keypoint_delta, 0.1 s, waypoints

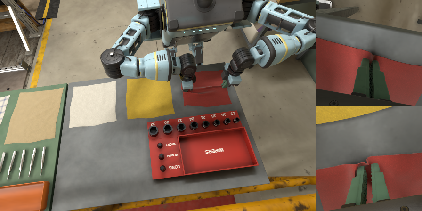R 108 760 441, 6 100 1, -8 0 100, 9. L 318 760 457, -6 100 -2, 8 -2 -100, 3. Base. Camera 775, -5 91 41, 100 6 0

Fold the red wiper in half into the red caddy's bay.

R499501499500500507501500498 L500502500501501497500501506 B500500500
